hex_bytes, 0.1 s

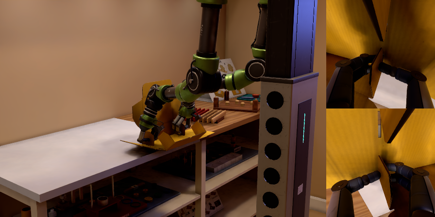R 72 550 1980, -36 93 -6, -58 -27 -77, 5, tips 0 -8 124, 12 14 133, -12 13 130. L -72 545 1814, -1 93 37, -67 27 -69, 0, tips 0 4 122, 12 -10 132, -12 -9 130. Base. Camera 563, 0 21 98, 100 1 0

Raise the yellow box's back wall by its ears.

7F68077F2800800800EDB8007DC8188007FA7F4800800800800800800800800800FF3800800800800800800800800800800800800
